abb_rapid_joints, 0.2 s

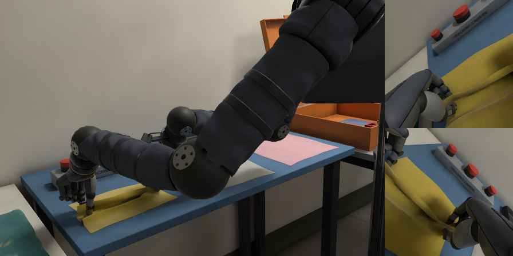R joints 17 2 -43 96 -22 -95 69, 492 -50 14, 0 0 -100, 86 -51 0, 0, tips 16 39 123, 17 54 122, 6 44 72, -10 40 63, -21 39 57. L joints 40 21 -47 72 45 -54 -6, 622 96 15, 0 0 -100, -79 61 0, 3, tips 16 -33 124, 16 -59 124, 7 -44 75, -10 -40 66, -21 -39 59. Torso joints 753. Base. Camera 163 877 441, 22 -94 -26, -98 -21 -6
T_ROB_R: MoveAbsJ [16.6,1.9,-42.8,95.6,-22.4,-94.7,69.1], vmax, fine, tool0;
T_ROB_R: g_MoveTo 0.0;
T_ROB_R: Set_thumb [15.6,38.5,122.6];
T_ROB_R: Set_index [17.0,53.9,122.5];
T_ROB_R: Set_middle [6.4,43.9,71.5];
T_ROB_R: Set_ring [-9.5,40.0,63.4];
T_ROB_R: Set_little [-20.9,38.9,57.1];
T_ROB_L: MoveAbsJ [40.0,20.7,-46.9,72.1,44.8,-53.9,-6.4], vmax, fine, tool0;
T_ROB_L: g_MoveTo 2.6;
T_ROB_L: Set_thumb [15.6,-33.5,123.7];
T_ROB_L: Set_index [16.2,-58.5,124.4];
T_ROB_L: Set_middle [6.7,-43.6,74.5];
T_ROB_L: Set_ring [-10.3,-39.7,66.1];
T_ROB_L: Set_little [-21.1,-38.8,59.3];
Set_torso [752.9];
Set_base [0.0,0.0,0.0];

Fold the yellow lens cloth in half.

T_ROB_R: MoveAbsJ [16.6,1.9,-42.8,95.2,-22.5,-94.4,69.2], vmax, fine, tool0;
T_ROB_R: Set_thumb [16.1,48.0,119.6];
T_ROB_R: Set_index [17.5,49.0,121.0];
T_ROB_R: Set_middle [6.5,43.9,68.5];
T_ROB_R: Set_ring [-9.6,40.0,61.1];
T_ROB_R: Set_little [-20.2,39.8,55.0];
T_ROB_L: MoveAbsJ [40.1,20.7,-46.9,72.0,44.8,-54.0,-6.4], vmax, fine, tool0;
T_ROB_L: g_MoveTo 9.7;
T_ROB_L: Set_thumb [14.8,-29.9,124.5];
T_ROB_L: Set_index [14.7,-65.3,125.3];
T_ROB_L: Set_middle [6.7,-43.6,74.7];
T_ROB_L: Set_ring [-10.6,-39.9,66.4];
T_ROB_L: Set_little [-20.7,-38.5,59.3];
